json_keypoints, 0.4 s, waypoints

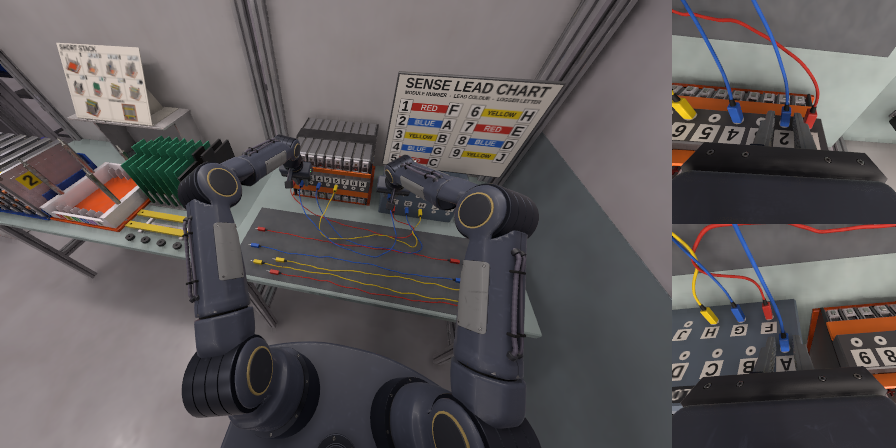R 718 -59 129, 49 0 -87, 0 100 0, 23. L 720 294 130, 38 0 -92, 0 100 0, 26. Base. Camera 50 17 717, 63 13 -77, 20 -98 0
{"right": {"points": [658.6, -58.7, 234.0, 717.6, -80.7, 129.5, 717.5, -37.2, 129.4]}, "left": {"points": [674.1, 293.5, 240.9, 720.0, 316.5, 130.0, 720.2, 270.7, 130.1]}, "base": [0.0, 0.0, 0.000]}

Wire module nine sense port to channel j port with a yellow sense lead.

{"right": {"points": [657.3, -58.7, 238.5, 716.1, -79.8, 133.9, 716.0, -38.1, 133.8]}, "left": {"points": [671.2, 294.4, 244.9, 717.1, 315.2, 134.0, 717.3, 273.5, 134.1]}, "base": [0.1, 0.1, 0.000]}
